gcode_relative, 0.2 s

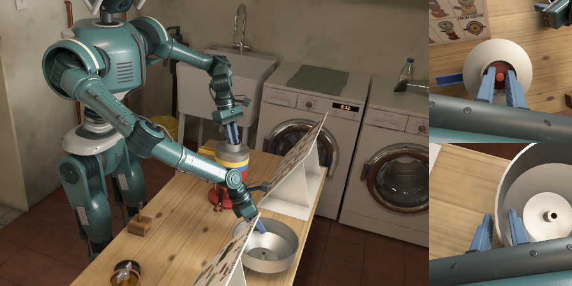R 643 -95 60, 54 16 -83, 45 -88 12, 26. L 465 94 242, 34 -15 -93, -39 -92 0, 18. Base. Camera 840 -1184 914, -29 84 -46, 93 36 7

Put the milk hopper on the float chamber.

T1 G91 G1 X0.0 Y0.0 Z0.0 A0.0 B0.0 C0.0 S0.0
